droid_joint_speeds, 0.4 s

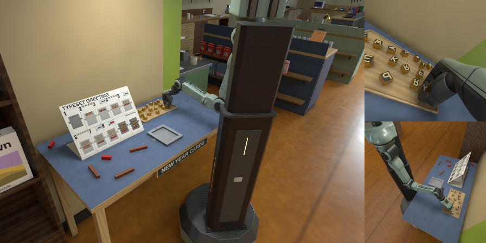R joints -43 4 99 -9 -65 14, 487 360 29, 4 2 -100, 87 50 4, 10, tips 20 36 149, 21 78 151, 8 52 89, -13 48 80. Torso joints 721. Base. Camera -1082 460 835, 85 -12 -51, -11 -99 4

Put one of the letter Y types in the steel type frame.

[0.00, 0.01, 0.11, 0.01, -0.11, -0.02, 1.00, 0.002, 0.030, -0.009, 0.005, -0.027, -0.007, 0.000, 0.000, -0.016, 0.000, 0.000, -0.014, 0.000, 0.000, 0.000, 0.000]
